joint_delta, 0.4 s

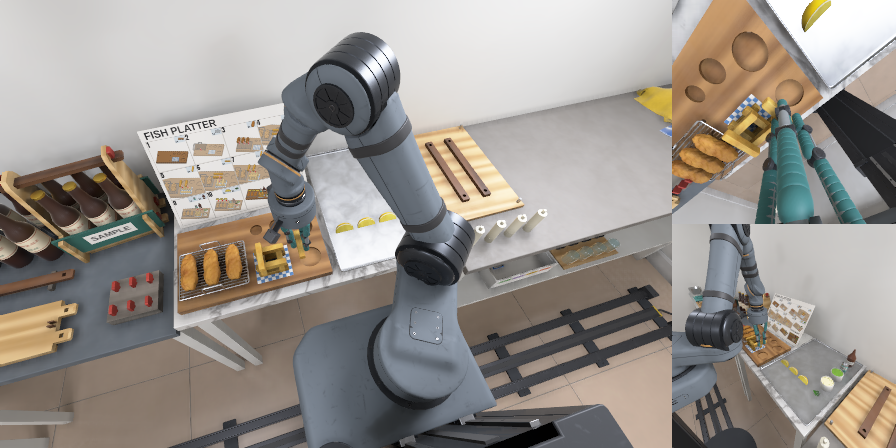R joints 29 -72 29 125 -8 31 35, 418 131 105, -1 -1 -100, 1 -100 1, 25. Torso joints 861. Base. Camera 8 150 802, 53 -15 -84, -27 -96 0

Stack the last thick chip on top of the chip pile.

R430512534436498531544495
